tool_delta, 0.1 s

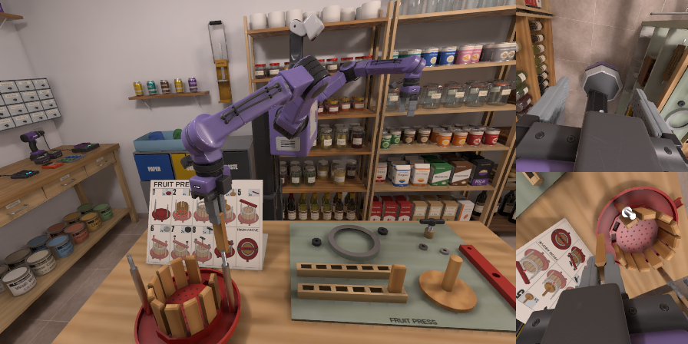R -126 338 512, 0 100 1, -48 1 -88, 13. L 708 257 1206, 0 100 0, -13 0 -99, 94. Base. Camera 625, -3 40 92, 100 7 0

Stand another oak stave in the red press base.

R461525497499500504487 L500500500500500500500 B500500500
